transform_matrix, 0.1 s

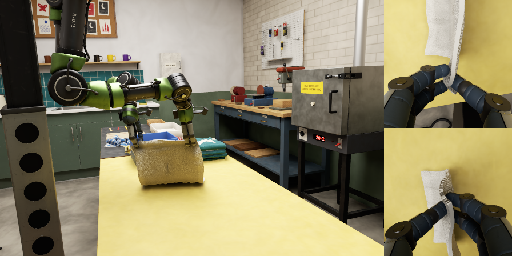R 414 -178 988, 16 2 -99, -56 -82 -11, 0, tips 0 -7 145, 12 5 147, -12 4 148. L 242 -56 987, 17 2 -99, -56 -82 -11, 0, tips 0 7 146, 12 -6 147, -12 -6 147. Base. Camera -110 -1109 1227, 49 86 -17, 86 -50 -4
right matrix: 0.816 -0.556 0.160 0.414 -0.566 -0.824 0.025 -0.178 0.118 -0.111 -0.987 0.988; gripper: 0.000; thumb: 0.000 -0.007 0.145; index: 0.012 0.005 0.147; middle: -0.012 0.004 0.148
left matrix: 0.813 -0.558 0.167 0.242 -0.570 -0.822 0.024 -0.056 0.124 -0.114 -0.986 0.987; gripper: 0.000; thumb: 0.000 0.007 0.146; index: 0.012 -0.006 0.147; middle: -0.012 -0.006 0.147
base: 0.000 0.000 0.000

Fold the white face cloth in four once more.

right matrix: 0.816 -0.556 0.158 0.397 -0.568 -0.822 0.042 -0.204 0.106 -0.124 -0.987 0.963; thumb: 0.000 0.021 0.129; index: 0.012 -0.016 0.136; middle: -0.012 -0.020 0.135
left matrix: 0.814 -0.560 0.156 0.223 -0.572 -0.820 0.041 -0.081 0.105 -0.122 -0.987 0.962; thumb: 0.000 -0.020 0.129; index: 0.012 0.015 0.135; middle: -0.012 0.017 0.135
